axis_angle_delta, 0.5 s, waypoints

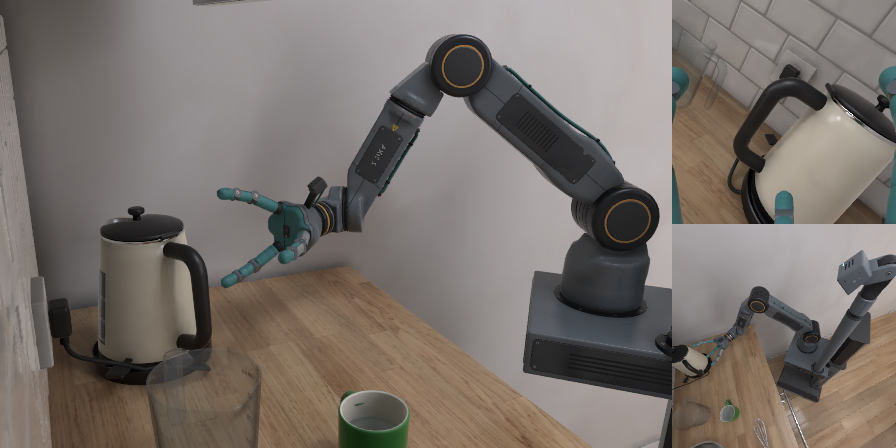R 599 395 188, 33 95 0, 95 -33 0, 142, tips 0 -82 146, 71 41 147, -71 41 146. Camera 189 1173 497, 31 -90 -30, -94 -33 2

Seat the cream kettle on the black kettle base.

done
